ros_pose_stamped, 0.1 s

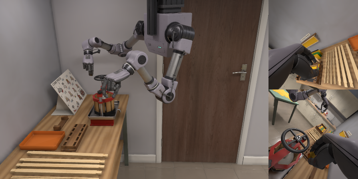R 428 -330 344, 7 3 -100, 27 96 5, 16, tips 15 31 124, 22 63 125, 5 62 125, -12 43 56, -28 40 51. L 509 288 410, 29 6 -95, -96 0 -29, 22, tips 15 -28 124, 22 -66 126, 5 -65 125, -11 -40 66, -27 -37 60. Base. Camera 834 1235 815, -40 -84 -36, -90 44 -3
right_pose: {position: {x: 0.4278, y: -0.3298, z: 0.3441}, orientation: {x: 0.136, y: 0.990, z: 0.020, w: 0.031}}
right_gripper: {position: 0.0161}
right_thumb: {thumb_x: 0.0148, thumb_y: 0.0314, thumb_z: 0.1240}
right_index: {index_x: 0.0219, index_y: 0.0631, index_z: 0.1253}
right_middle: {middle_x: 0.0050, middle_y: 0.0618, middle_z: 0.1249}
right_ring: {ring_x: -0.0118, ring_y: 0.0426, ring_z: 0.0555}
right_little: {little_x: -0.0277, little_y: 0.0400, little_z: 0.0512}
left_pose: {position: {x: 0.5085, y: 0.2883, z: 0.4099}, orientation: {x: -0.701, y: 0.697, z: -0.082, w: 0.128}}
left_gripper: {position: 0.0222}
left_thumb: {thumb_x: 0.0151, thumb_y: -0.0281, thumb_z: 0.1243}
left_index: {index_x: 0.0221, index_y: -0.0655, index_z: 0.1256}
left_middle: {middle_x: 0.0050, middle_y: -0.0652, middle_z: 0.1252}
left_ring: {ring_x: -0.0113, ring_y: -0.0401, ring_z: 0.0660}
left_little: {little_x: -0.0270, little_y: -0.0374, little_z: 0.0596}
base: {forward: 0.0000, left: 0.0000, turn_left: 0.000}

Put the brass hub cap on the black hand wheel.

right_pose: {position: {x: 0.3948, y: -0.2972, z: 0.3640}, orientation: {x: 0.058, y: 0.998, z: 0.020, w: 0.021}}
right_gripper: {position: 0.0014}
right_thumb: {thumb_x: 0.0158, thumb_y: 0.0434, thumb_z: 0.1209}
right_index: {index_x: 0.0219, index_y: 0.0561, index_z: 0.1234}
right_middle: {middle_x: 0.0050, middle_y: 0.0568, middle_z: 0.1229}
right_ring: {ring_x: -0.0116, ring_y: 0.0421, ring_z: 0.0555}
right_little: {little_x: -0.0275, little_y: 0.0400, little_z: 0.0511}
left_pose: {position: {x: 0.5085, y: 0.2883, z: 0.4100}, orientation: {x: -0.701, y: 0.697, z: -0.082, w: 0.128}}
left_thumb: {thumb_x: 0.0150, thumb_y: -0.0280, thumb_z: 0.1240}
left_index: {index_x: 0.0224, index_y: -0.0661, index_z: 0.1257}
left_middle: {middle_x: 0.0050, middle_y: -0.0648, middle_z: 0.1251}
left_ring: {ring_x: -0.0114, ring_y: -0.0404, ring_z: 0.0657}
left_little: {little_x: -0.0270, little_y: -0.0374, little_z: 0.0597}
base: {forward: -0.0001, left: 0.0000, turn_left: 0.000}
